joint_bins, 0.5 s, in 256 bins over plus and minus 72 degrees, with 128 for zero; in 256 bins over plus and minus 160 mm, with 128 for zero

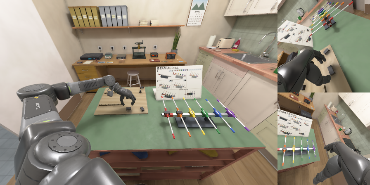R joints 130 28 -72 81 -92 109 -127, 444 -129 520, 0 0 -100, 100 0 0, 96, tips 15 -12 123, 21 106 124, 4 106 125, -13 107 122, -28 104 102. L joints 50 88 -58 98 112 -52 -45, 409 432 74, 0 0 -100, -71 70 0, 48, tips 15 -15 124, 24 -78 125, 6 -78 125, -10 -41 65, -22 -39 59. Torso joints 311. Base. Head 38 36. Camera 74 56 556, 62 50 -61, 62 -79 -2

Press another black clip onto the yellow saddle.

128 128 128 128 128 128 128 255 128 128 128 128 128 128 128 128 128 128 128 128 128 128 128 127 128 127 127 129 129 127 128 128 128 128 128 128 128 128 128 128 128 128 128 128 128 128 128 128 128 128 128 128
